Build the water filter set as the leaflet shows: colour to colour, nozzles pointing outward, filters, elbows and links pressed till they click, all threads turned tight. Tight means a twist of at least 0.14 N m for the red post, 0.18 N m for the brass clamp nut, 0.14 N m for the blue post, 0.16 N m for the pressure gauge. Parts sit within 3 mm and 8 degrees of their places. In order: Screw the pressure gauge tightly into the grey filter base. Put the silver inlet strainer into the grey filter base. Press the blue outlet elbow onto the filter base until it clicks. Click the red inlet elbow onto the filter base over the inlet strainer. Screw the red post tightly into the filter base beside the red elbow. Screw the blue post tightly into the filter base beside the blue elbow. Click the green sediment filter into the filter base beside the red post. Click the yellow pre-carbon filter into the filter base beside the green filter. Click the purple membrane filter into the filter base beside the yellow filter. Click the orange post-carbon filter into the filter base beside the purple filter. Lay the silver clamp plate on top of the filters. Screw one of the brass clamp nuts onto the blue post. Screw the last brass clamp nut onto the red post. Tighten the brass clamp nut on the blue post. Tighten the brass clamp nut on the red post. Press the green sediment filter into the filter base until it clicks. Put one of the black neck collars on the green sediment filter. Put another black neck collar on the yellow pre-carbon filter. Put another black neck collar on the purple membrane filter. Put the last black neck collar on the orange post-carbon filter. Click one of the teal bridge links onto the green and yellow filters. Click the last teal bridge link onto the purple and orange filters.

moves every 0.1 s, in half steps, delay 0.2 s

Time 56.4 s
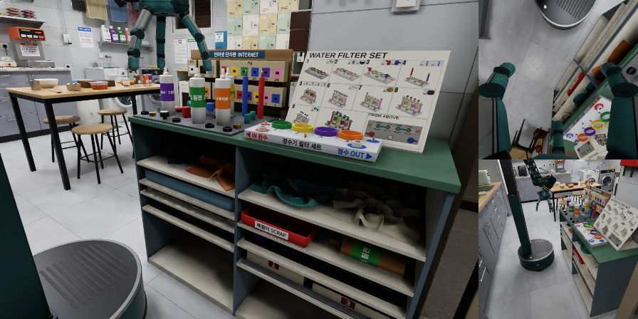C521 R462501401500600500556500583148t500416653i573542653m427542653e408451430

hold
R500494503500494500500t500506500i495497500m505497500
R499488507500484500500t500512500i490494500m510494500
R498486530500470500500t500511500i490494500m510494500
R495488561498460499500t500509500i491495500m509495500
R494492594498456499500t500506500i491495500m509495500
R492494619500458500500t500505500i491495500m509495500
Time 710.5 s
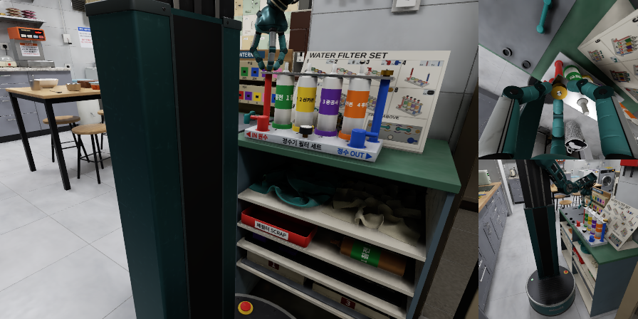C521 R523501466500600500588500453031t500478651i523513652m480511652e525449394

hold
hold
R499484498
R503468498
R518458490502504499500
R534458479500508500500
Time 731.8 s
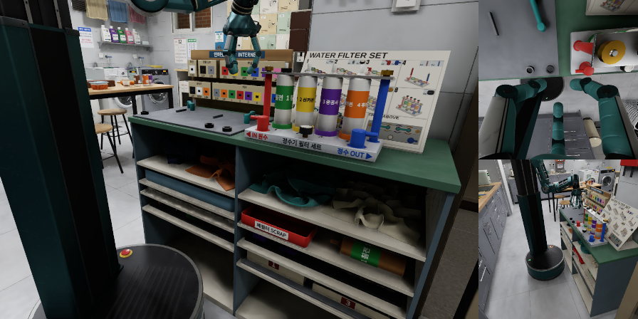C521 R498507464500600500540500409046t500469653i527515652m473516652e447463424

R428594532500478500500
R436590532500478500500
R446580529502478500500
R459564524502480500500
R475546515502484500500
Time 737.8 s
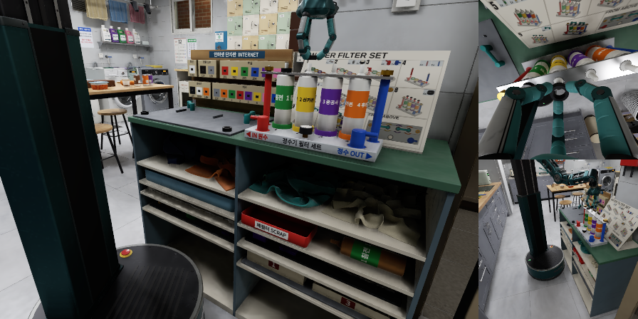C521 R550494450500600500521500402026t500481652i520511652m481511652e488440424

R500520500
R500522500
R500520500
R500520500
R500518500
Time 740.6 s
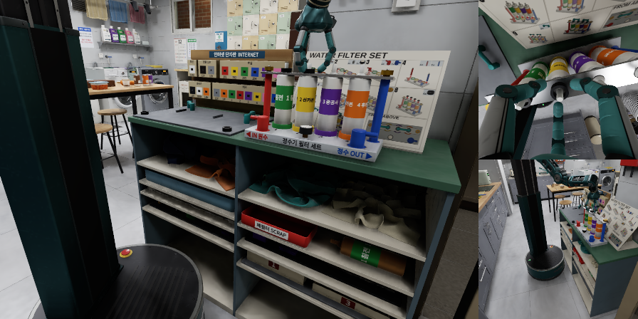C521 R550501450500600499520499402045t500469652i527516653m473515652e488440424

R430474470503492490500
R402496466502494496500
R388526476498494502500
R390550498498492504500
R401568518498488504500
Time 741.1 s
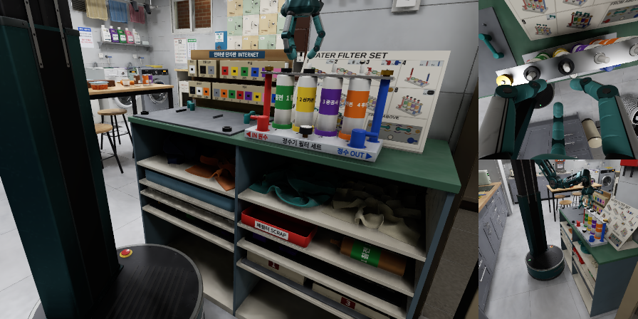C521 R537493445506600502525500403046t500469652i527516653m473516652e474452421

R412578533500486502500
R418584541500484502500
R422588544500484502500
R424588544500484502500
R428588544500482500500
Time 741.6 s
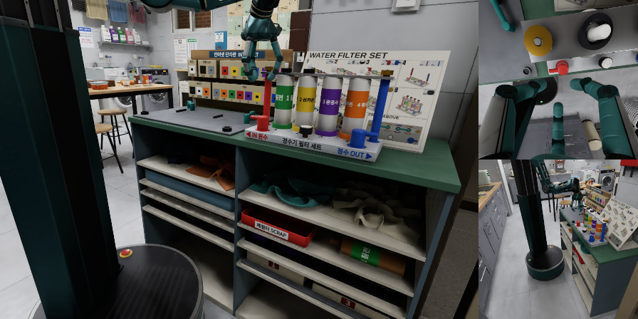C521 R512511450504600501535500406046t500469652i527516653m473516652e452462421

R434582542500482500500
R444574537500486502500
R460560528500490504500
R475544517498494506500
R488528509498496504500
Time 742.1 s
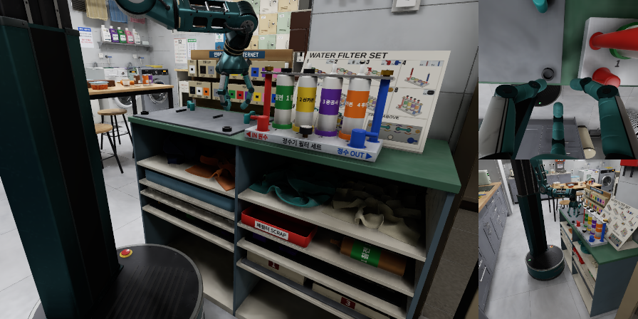C521 R494533461503600501549499413046t500469652i527516653m473516652e440465421

hold
hold
R500498500
hold
hold
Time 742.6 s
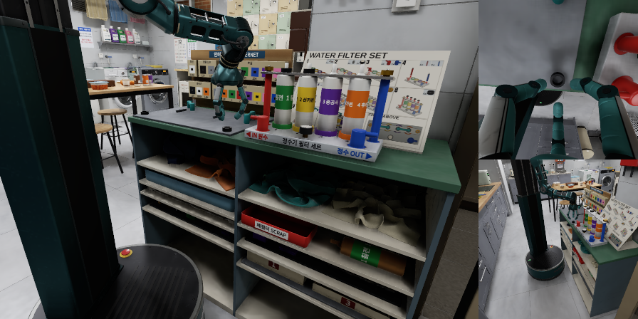C521 R491539463500600500551500414046t500469652i527516653m473516652e441465422

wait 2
R500518502
R498536504500500502500
R500542504
R500538502t500502500i497498500m502499500
R500528502t500505500i495497500m504498500
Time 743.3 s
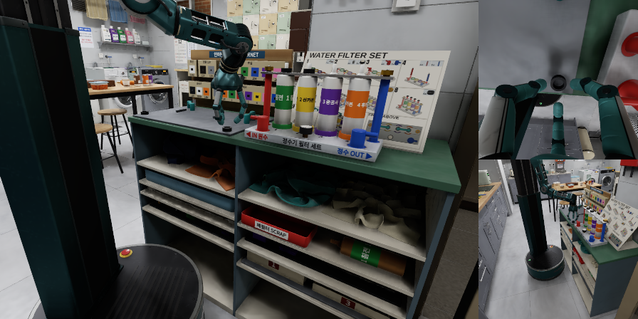C521 R490544464499600500551500414046t500469652i527516653m473516652e442464423

R500518500
R500508500t500504500i495497500m504498500
Rt500504500i495497500m504498500
Rt500504500i495497500m504498500
Rt500504500i495497499m504498500
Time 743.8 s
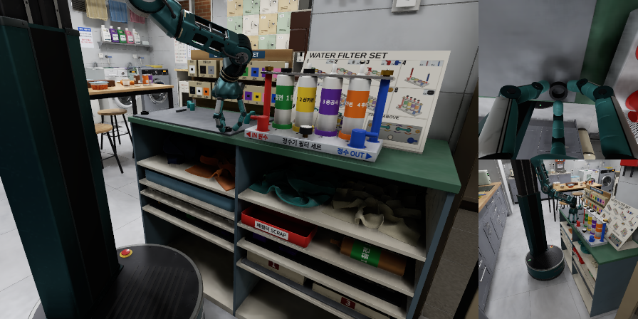C521 R491549464500600500551500414035t500475652i522513653m477513652e445464424

Rt500505500i494497499m504498500
Rt500501499i496498498m502499499
Rt500505497i490494495m508496496
Rt500510495i485491492m513492493
R500498500t500512495i484491492m515492493
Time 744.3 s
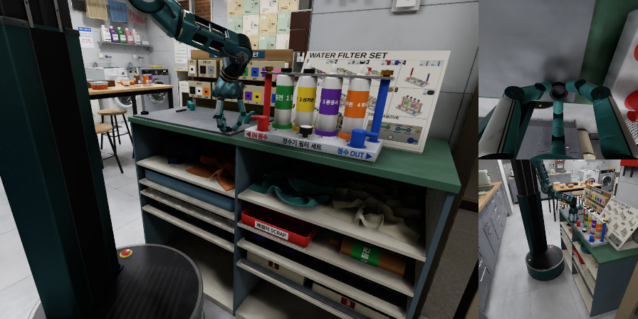C521 R491549464500600500551500414029t500478652i520511653m480512653e445464424

R500486500
R502468498
R508444494500506498500
R517426487502512498500
R533408476502520498500
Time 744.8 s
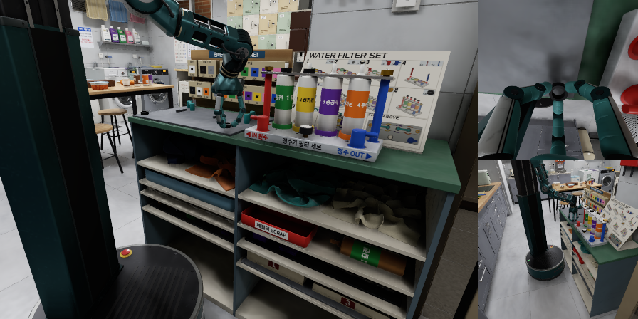C521 R491545464500600500551500414026t500479652i518511652m481511652e444464424

R548400465500526500500
R562396458498530500500
R572398456498532502500
R577404454498534502500
R583412451498536502500
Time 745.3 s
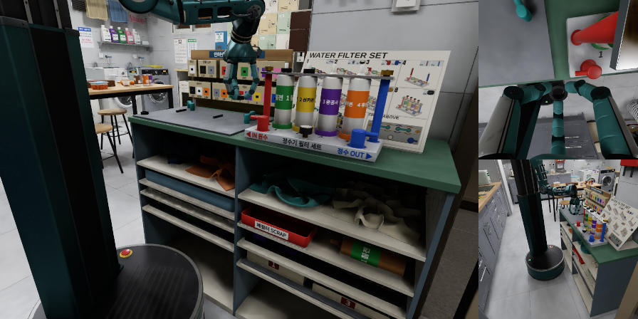C521 R502520456501600501532500405026t500479652i518511652m481511652e443465421

R591422451500538500500
R599432452500538500500
R608442458498540500500
R616452463498542500500
R623464475500544498500
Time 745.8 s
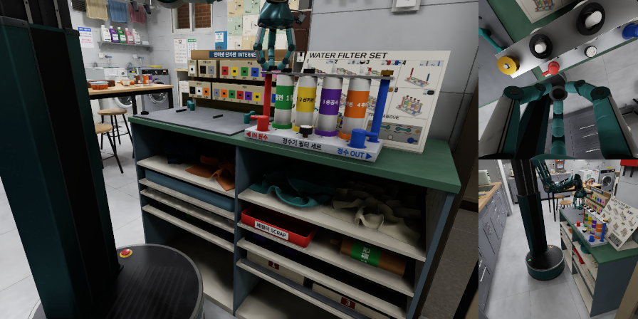C521 R526499443500600500499500400026t500479652i518511652m481511652e460459420

R623474485500546498500
R614484498500542498500
R598492504500536498500
R571504508500524498500
R542512506498512498500
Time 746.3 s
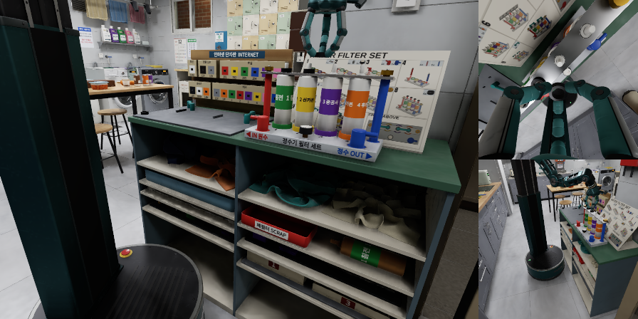C521 R556492439499600500461500408026t500479652i518511652m481511652e483445419

R518512505500504498500
hold
R500502500500500498500i486492494m514491493
R498500500
hold
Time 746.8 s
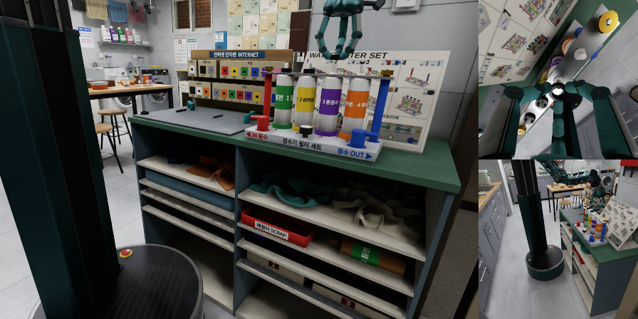C521 R564493440500600500453500412026t500479652i518511652m481511652e491437420

hold
hold
R502506500
R504512500
R502516500
R500518500
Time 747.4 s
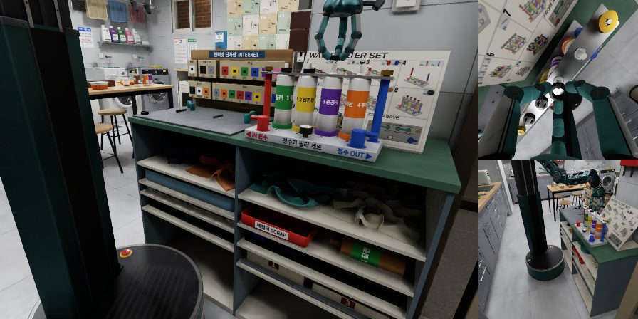C521 R564494440500600500453500412026t500479652i519511652m481511652e490438420

R498522500
R500522500
R500520500
R502518500
R500516500
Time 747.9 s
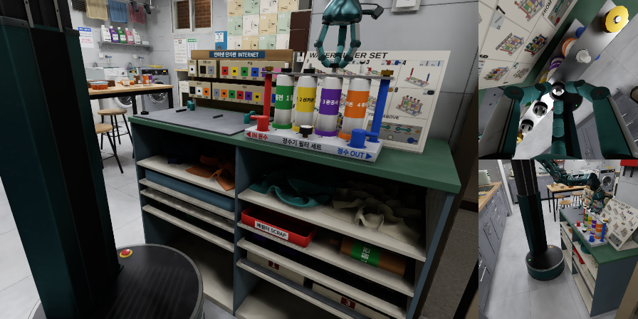C521 R565499440500600500453500412026t500479652i519511652m481511652e491437420

R500512500
hold
R500502500
hold
hold
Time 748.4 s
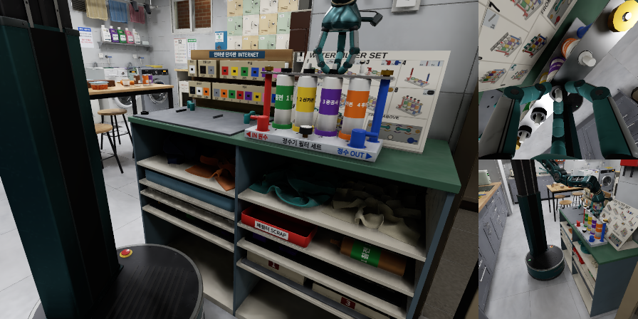C521 R565502440500600500453500412026t500479652i519511652m481511652e491437420

hold
Rt500505498i493495497m507495497
Rt500499500i499500500m501500500
Ri501500500m499500500
R500500500t500499500i501501500m499501500
Rt500498500i502501500m499501500
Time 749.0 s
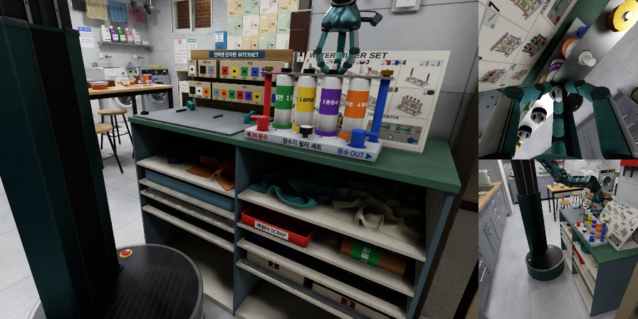C521 R565502440500600500453500412028t500478652i519511653m481511652e491437420

Rt500497500i502501500m498501500
Rt500493500i508505500m493504500
Ri509505499m494503500
Rt500495500i509505499
Ri503502500
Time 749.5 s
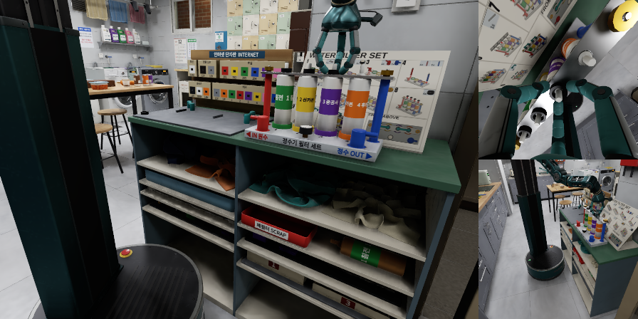C521 R565502440500600500453500412036t500474652i522513653m477513652e491437420

Ri499500500
hold
R500488500i498499500
R500466500
R489450513500496500500
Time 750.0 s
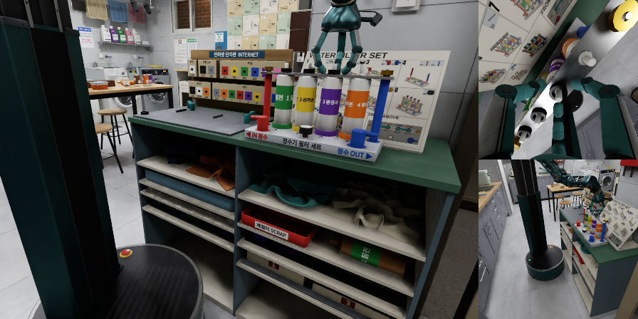C521 R565502440500600500453500412047t500469652i528516652m473516652e491437420

R466444536500488498500
R442452563500482498500
R425468582500482500500
R415484595500480502500
R414500601500472502500
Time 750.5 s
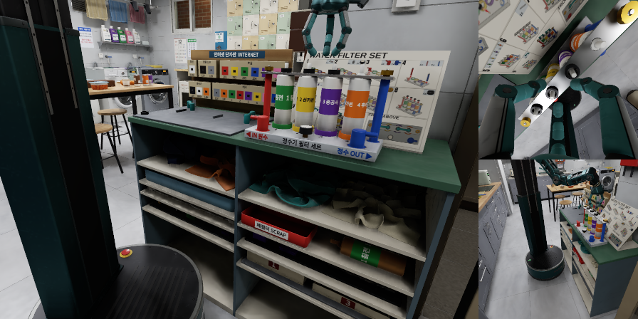C521 R557490449502600500461501408046t500469652i527516652m473516652e485442423

R413514599500462502500
R413528595500456502500
R413542587500456502500
R410556577502458500500
R407570561502466500500
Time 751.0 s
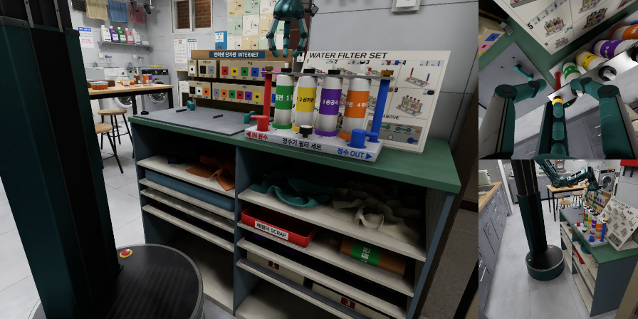C521 R534493474501600500491500400046t500469652i527516652m473516652e473451433

R406580543502476500500
R408588529502484500500
R409594517502490500500
R416592509
R426584504500496502500
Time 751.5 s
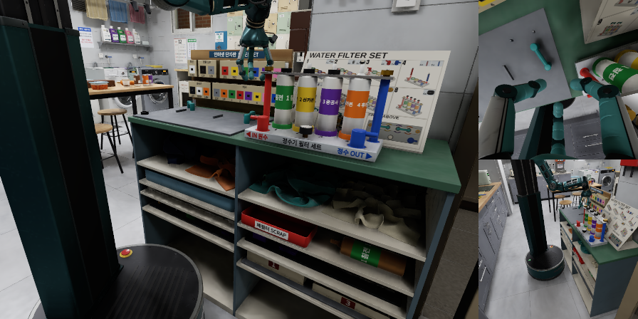C521 R510513487501600501515500401046t500469652i527516652m473516652e457458435

R444568503500496502500
R464550502500494502500
R482530501500494500500
R494514498
hold
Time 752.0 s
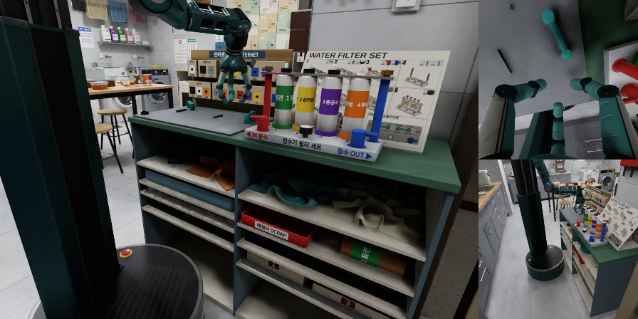C521 R494531488500600500519500402046t500469652i527516652m473516652e446463431

hold
hold
B504500500
B516500501
B528500501
B533500501
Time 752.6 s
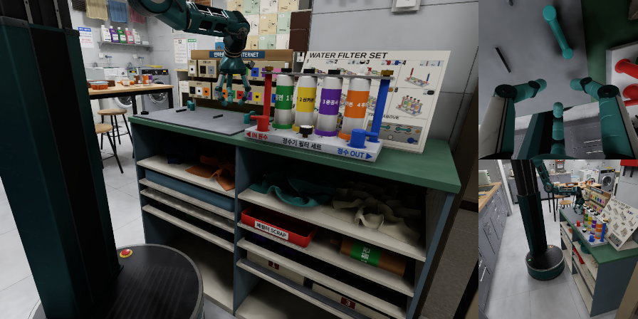C521 R494532488500600500520500402046t500469652i527516652m473516652e446463431

B525500500
B511500501
B501500507
R482494501 B498500516
B499500527
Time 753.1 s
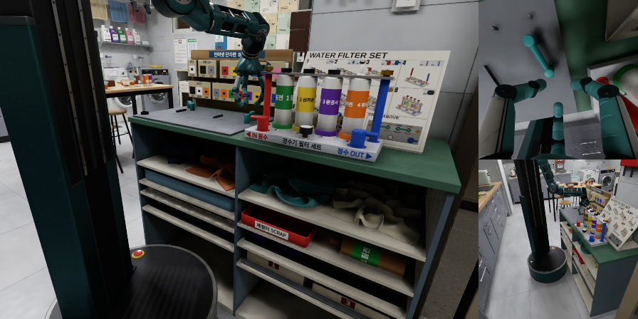C521 R509533487499600500520501402046t500469652i527516652m473516652e458463430

B499500536
R510504502 B500500545
B500500553
B501500561
R492498501 B500500568
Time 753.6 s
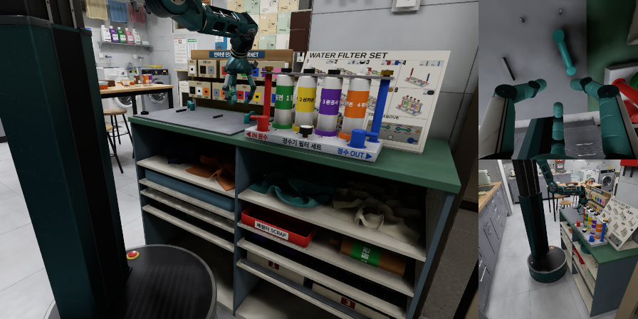C521 R498532496500600500530500405046t500469652i527516652m473516652e456463434

B500500573
B500500577
B500500580
B500500583
B500500585
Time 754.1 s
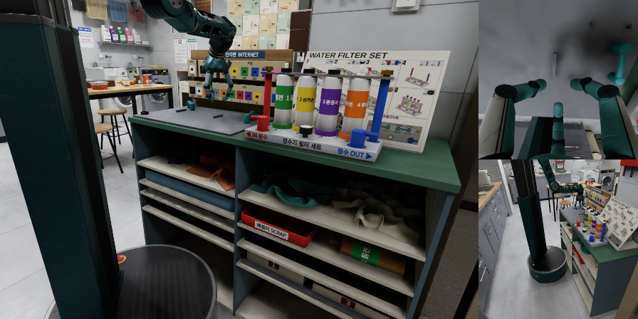C521 R475532514500600500553500415046t500469652i527516652m473516652e451463443

B500500585
B500500583
B500500581
B500500578
B500500573
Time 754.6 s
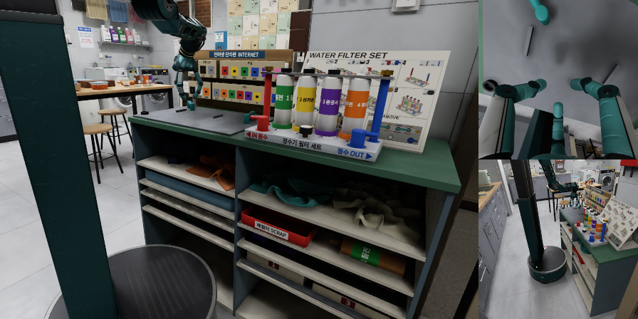C521 R444532526500600500576500435046t500469652i527516652m473516652e441463451

B500500566
B500500560
B500500553
B500500544
B500500535
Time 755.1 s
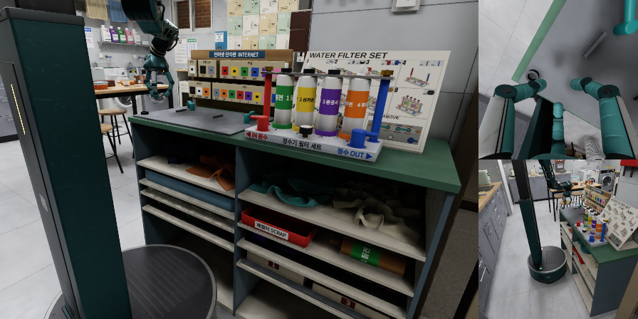C521 R415532529500600500590500457046t500469652i527516652m473516652e431463456

R503498500 B500500526
B500500517
R503500501
hold
hold
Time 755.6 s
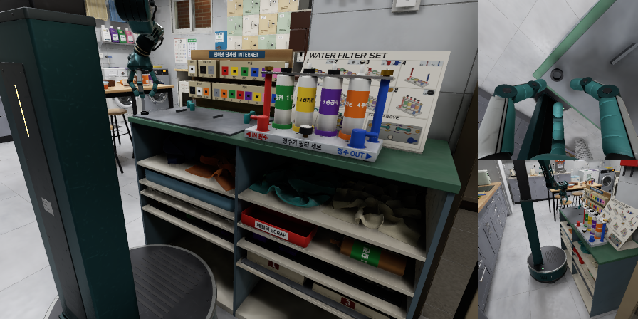C521 R402532528500600500595500468046t500469652i527516652m473516652e427463457

hold
B500500500
R500502500
R503518501
R506536501
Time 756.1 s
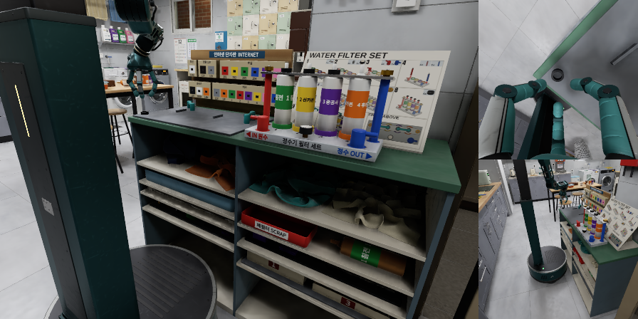C521 R402532528500600500595500468046t500469652i527516652m473516652e427463457

R506538501
R504528502500502500500
R503514501
hold
hold
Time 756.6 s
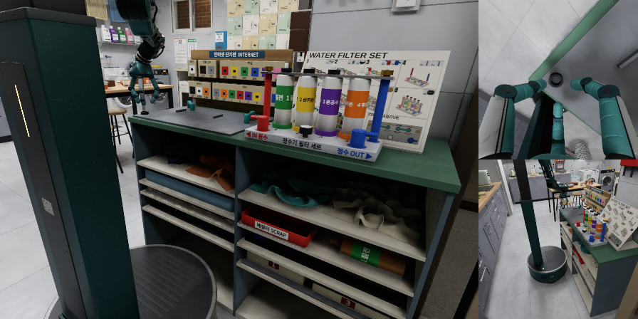C521 R402539528500600500594500467046t500469652i527516652m473516652e427462459

hold
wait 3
R496510501
R493522500
R491528501
R494530502
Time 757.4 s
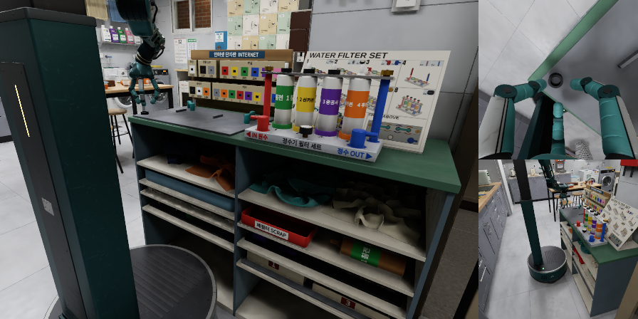C521 R402540528500600500594500467046t500469652i527516652m473516652e427462460

R497530502
R498526501t500502500i498499500m502499500
R500520500t500504500i496498500m504498500
R500512500
Rt500504500i496498500m504498500
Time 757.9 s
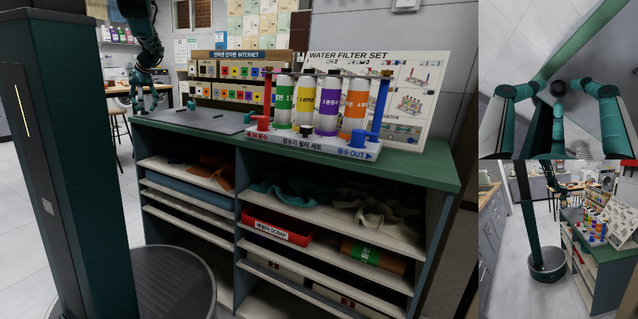C521 R401548528500600500594500467046t500469652i527516652m473516652e426461464

Rt500504500i496498500m504498500
Rm504498500
Rt500504500i496498500m504498500
Rt500504500i496498500m504498500
Ri496498500m504497500
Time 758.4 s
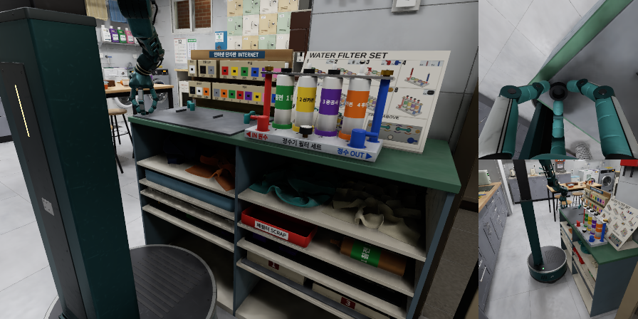C521 R401549528500600500594500467033t500476652i521512652m479512652e425460465

Rt500501500i497498499m504498499
R500502500t500505498i492495496m509495496
R500500500t500510495i486492493m514492492
R500486500t500511495i486492493m515491492
R505470497500502500500i486492493
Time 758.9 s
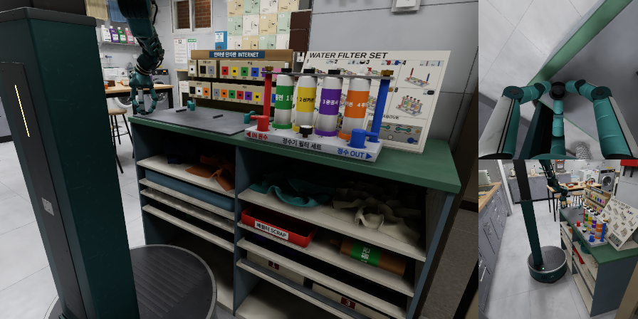C521 R401549528500600500594500467028t500478652i519511652m481511653e425460465

R526460485500510500500
R554458469500518500500
R581456456500520500500
R596454446500518500500
R604454443499518498500
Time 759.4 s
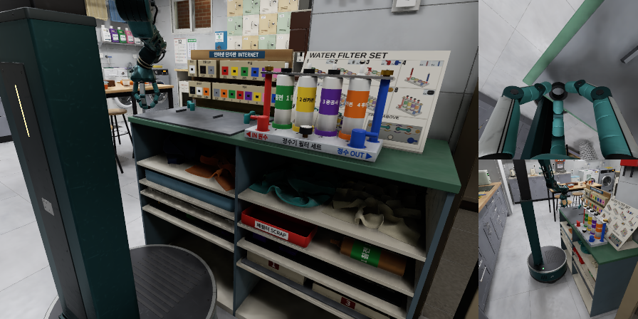C521 R406542525500600500592500461026t500479652i519511652m482511652e428463455

R607454441499520498500
R607454441499522498500
R607454441499524498500
R607452441499528498500
R607452441499530498500
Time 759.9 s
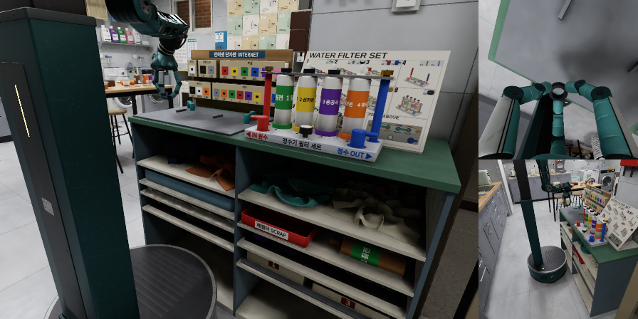C521 R433530510499600501584501445026t500479652i519511652m482511652e431466437

R607452441499534498500
R608452443499536498500
R607452441497540499500
R608452443497544499500
R608452443497546499500
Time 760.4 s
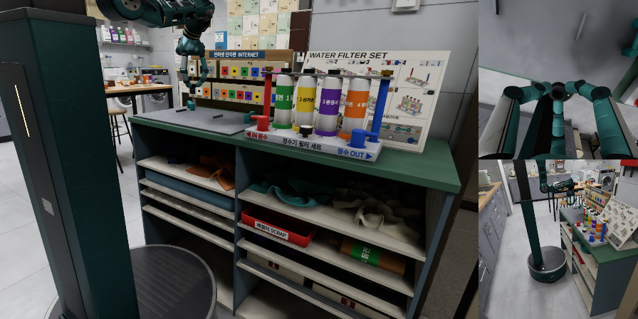C521 R460517495499600501565502424026t500479652i519511652m482511652e428466432

R610452441499548498500
R610452441499550498500
R610454441499552498500
R610456441497554499500
R612458440497556499500
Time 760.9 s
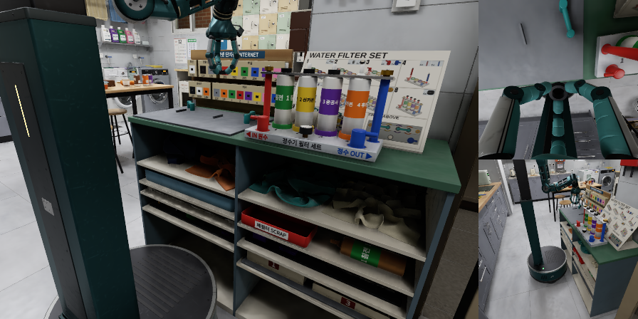C521 R488504479499600501528501404026t500479652i519511652m482511652e436466436

R612460440499558498500
R611466439499558498500
R611470439499558498500
R613474439499560498500
R613480439499560498500
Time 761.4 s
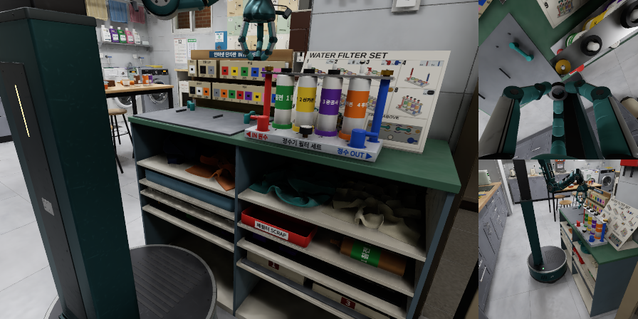C521 R517494464499600501478501402026t500479652i519511652m482511652e453463437

R615486438499560498500
R615494438499560498500
R616498440499560498500
R614504441499560498500
R613508442499558498500
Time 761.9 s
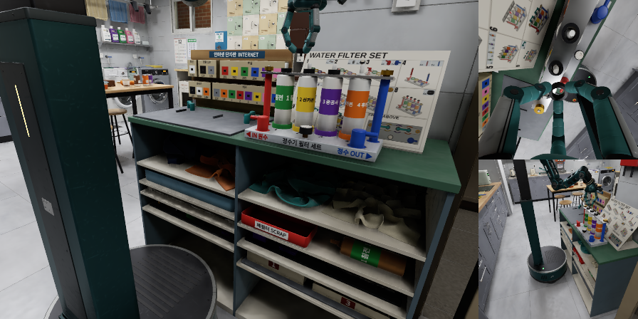C521 R546489447499600501430500428026t500479652i519511652m482511652e473455434

R603512446499554498500
R588514456498546497500
R563516468498534497500
R538516482499520498500
R517510493499510498500
